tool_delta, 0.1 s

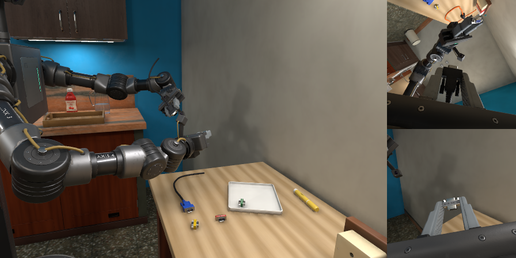R 34 245 862, 47 -3 88, 84 -29 -46, 30. L -78 178 966, 12 17 -98, 70 -72 -3, 33. Camera 440, 0 25 97, 100 0 0

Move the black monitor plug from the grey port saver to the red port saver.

R487516503482483515470 L500500500500500500467
